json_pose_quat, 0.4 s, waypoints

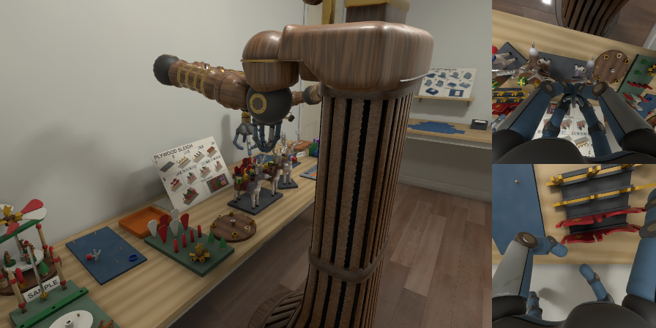R 745 -505 123, 0 0 -100, 71 71 0, 40, tips 0 -30 163, 146 0 158, 0 29 163, -144 0 159. L 337 -121 306, -1 7 -100, -84 54 4, 7, tips 0 12 179, 13 0 179, 0 -14 180, -14 0 179. Base. Camera -370 929 711, 58 -74 -35, -79 -61 -2
{"right": {"position": [0.745, -0.505, 0.123], "rotation": [0.002, -0.383, -0.924, 0.001], "gripper": 0.040, "thumb": [0.000, -0.030, 0.163], "index": [0.146, 0.000, 0.158], "middle": [0.000, 0.029, 0.163], "ring": [-0.144, 0.000, 0.159]}, "left": {"position": [0.337, -0.121, 0.306], "rotation": [0.013, -0.476, 0.879, 0.032], "gripper": 0.007, "thumb": [0.000, 0.012, 0.179], "index": [0.013, 0.000, 0.179], "middle": [0.000, -0.014, 0.180], "ring": [-0.014, 0.000, 0.179]}, "base": [0.000, 0.000, 0.000]}

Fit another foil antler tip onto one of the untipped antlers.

{"right": {"rotation": [0.001, -0.383, -0.924, 0.002], "ring": [-0.147, 0.000, 0.158]}, "left": {"position": [0.338, -0.120, 0.300], "gripper": 0.000, "thumb": [0.000, 0.006, 0.177], "index": [0.006, -0.001, 0.175], "middle": [-0.001, -0.005, 0.175], "ring": [-0.006, 0.000, 0.175]}}
